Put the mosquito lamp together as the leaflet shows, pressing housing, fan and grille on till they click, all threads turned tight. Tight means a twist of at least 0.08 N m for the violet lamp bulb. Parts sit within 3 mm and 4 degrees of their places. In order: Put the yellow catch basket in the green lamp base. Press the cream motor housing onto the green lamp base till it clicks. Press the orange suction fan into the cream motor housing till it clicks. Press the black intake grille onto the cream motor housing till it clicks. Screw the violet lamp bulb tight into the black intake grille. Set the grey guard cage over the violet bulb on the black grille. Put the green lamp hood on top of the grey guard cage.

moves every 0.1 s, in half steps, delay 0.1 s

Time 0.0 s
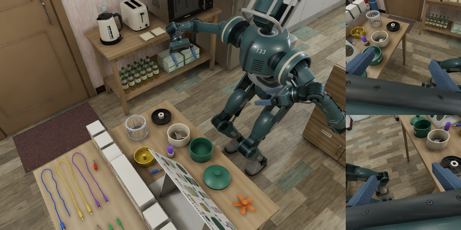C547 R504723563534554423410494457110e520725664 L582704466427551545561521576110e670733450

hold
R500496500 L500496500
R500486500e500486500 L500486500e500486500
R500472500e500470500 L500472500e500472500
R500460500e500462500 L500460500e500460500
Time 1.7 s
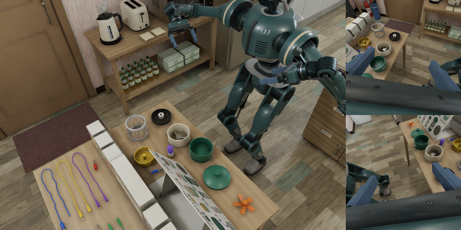C547 R504692563534554423410494457110e520696664 L582673466427551545561521576110e670702449

R500478500e506464505 L500478500e500478506
R500490500
hold
hold
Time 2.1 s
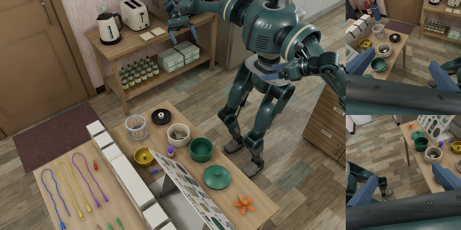C547 R504689563534554423410494457110e520691664 L582671466427551545561521576110e670700450

hold
hold
L500498500 B501500501
B505502508
B512504522
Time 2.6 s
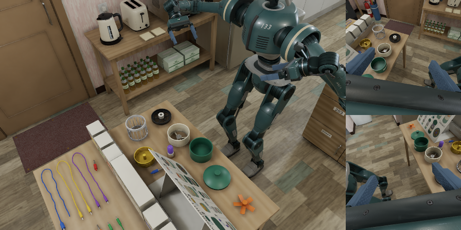C547 R504689563534554423410494456110e519691663 L582671466426551545561521576110e671699450

B521508538
B530511551
B535513560
B538515567
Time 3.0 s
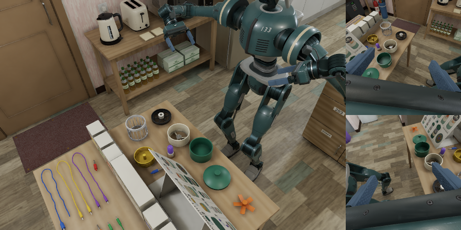C547 R499689540543554428416494445110e499691638 L588670454421551535551521584110e680699449

B540516570
B539515568
B536514562
B531512554
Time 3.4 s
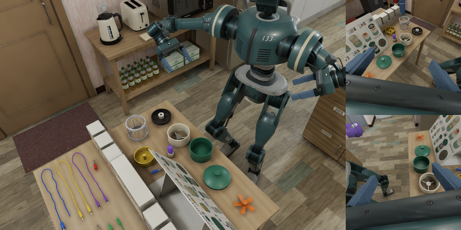C547 R497689505556554437428494431110e481691607 L601671437416551520534521592110e690699450

B524509543
B515506529
B507503513
R501498504
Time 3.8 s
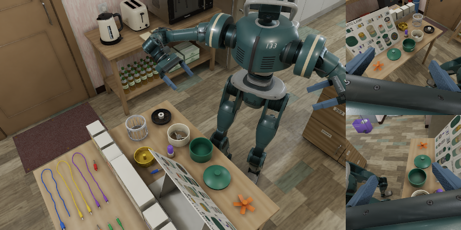C547 R499689480564554445438495422110e470691578 L611671427414551508522521595110e698699451

hold
hold
hold
hold
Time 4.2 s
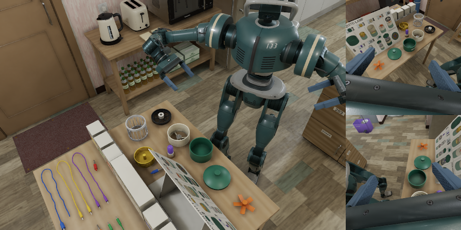C547 R499689480564554445438494422110e470691578 L612671427414551508521521595110e698699451

hold
R484526488511512501494 L497498472491492505500
R467550475524524503488 L496498440482482510497
R459560469528530504500 L498496423476478512500
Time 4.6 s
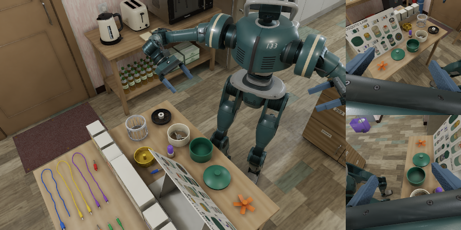C547 R497693478561557445434498425104e469691578 L611670423413549502517526595110e698700451

R456564468527532504493 L502494415472476511497
R457564470527534504500 L508492405466470511500
R457564470525534505494 L516492392459466509497
R455564470522534503500 L526492385454464506500
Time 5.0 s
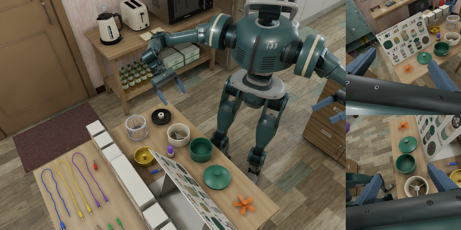C547 R486708470544571445416511448086e468694571 L613669400412537469492551585102e697704452

R454564468522536503493 L534488382451460503497
R455562470520538504500 L545486383449458497500
R457562470520538504494 L553486384445456492497e496516508
R457562470518540505500 L563486390439452486500e495518510
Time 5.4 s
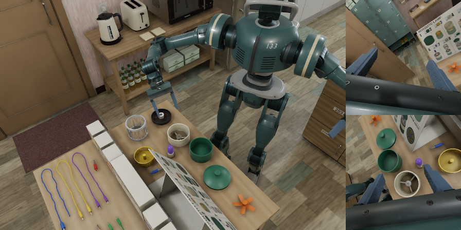C547 R476722464527581447404516476073e468698565 L622666374428519433471580553096e695708453

R455562470517540507494 L572484395434450477496e492522507
R455562472514540506500 L574480409430448466500
R455562472513540506494 L569476426428448458496
R455562470511540507500 L551466450427452454500
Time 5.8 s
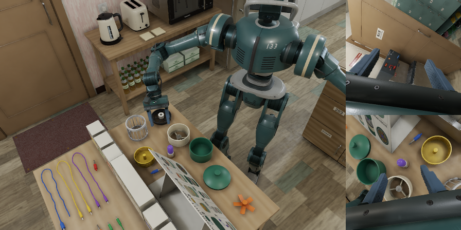C547 R466736457508587452401513507061e469702557 L637662354459490409484599496088e692714454

R455560470511540507494 L532454475423456451497
R455560472509542508500 L505448503421462450500
R455560472507542508494 L479450526420468448497
R455560472505542509500 L452462540421474443500
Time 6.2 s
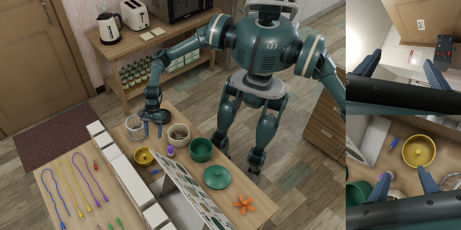C547 R457748451491590458407507535051e471706550 L640653352473454415523582448082e682723452

R457558472503540510495 L428476552424476438496
R460554475501538510500 L406498561425480436500
R466546479501534508500 L392518568427486435500
R479528488499520504500 L392536564436492438500e481508500
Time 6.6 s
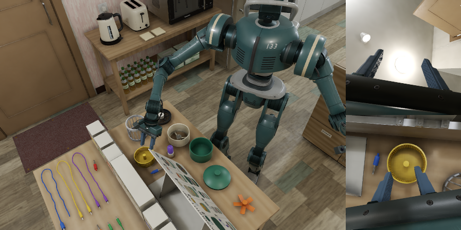C547 R448760445474590465421501561044e475711540 L623650364456429445560522423078e671730451

L400546555445494446496e491502497
L402560542452492448500e498498494
L406574528458488446500e502494493
L414578515463486449500
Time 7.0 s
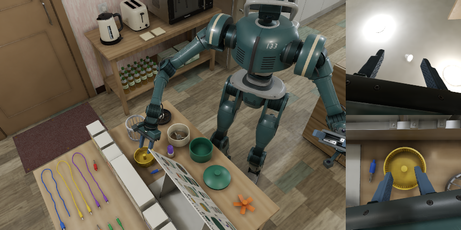C547 R446762444471589466425500566044e476713537 L598663375426439471561459432074e668731451

L422580506466486454495
L422586504468488453500
L421592502467488450497
L423598503464490446500
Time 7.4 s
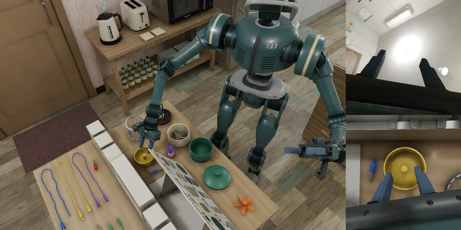C547 R446762444471589466424500565044e476713537 L580682376411462476545424453066e668729448

L426604505464494446500
L433606507464496446500
L439606507466498446495
L446608507466502446500e497474470
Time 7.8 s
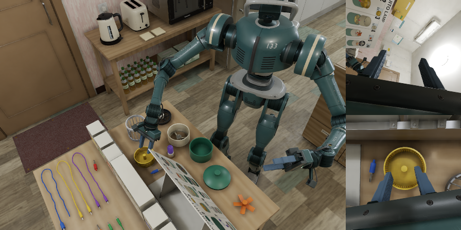C547 R446762444471589466424500565044e476713537 L564705378402495479509403479061e669724442

L452610507465504444497e490474468
L458614507466506439500
L466616507465510436497
L475622508461516431500
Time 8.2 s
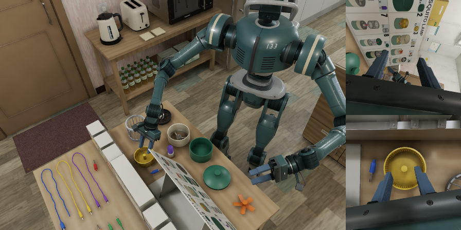C547 R446762444471589466424500565044e476713537 L554730380408533481465407507055e666717435

L484624509459520425496
L498618507459522419500
L512604505460524414496
L523582501465524417500
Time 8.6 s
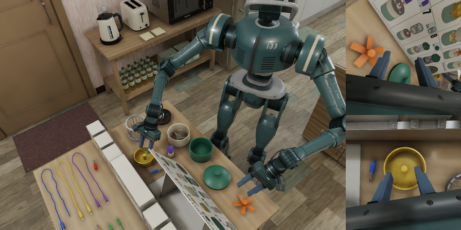C547 R446762444471589466424500565044e476713537 L552753382432570479428442537047e658714429

L531560499469522422500
L530536497476518438500
L523518499484512457500
L513508500493506477500
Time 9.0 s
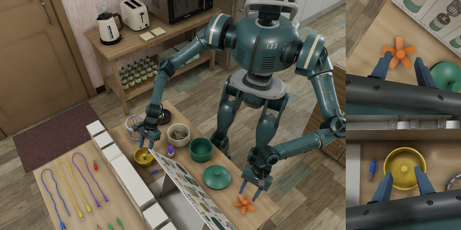C547 R446762444471589466424500565044e476713537 L559765382474591467418497557047e644710424

hold
hold
L500500500
R499502498
R491518492
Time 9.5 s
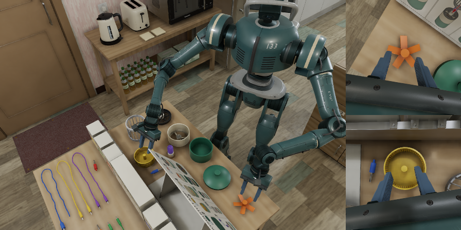C547 R446762444471589466424500565044e476713537 L559766382476591467419500558047e643710424

R487536485
R488544487
R493542492
R497540499
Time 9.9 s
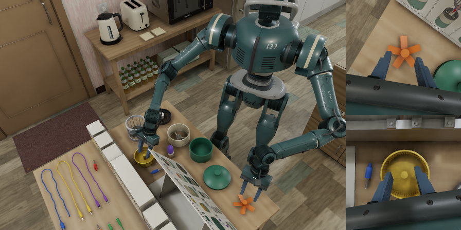C547 R444771442471589466424500565044e479715533 L559766382476591467419500558047e644710424

R500536500
R501522502
hold
R500500500
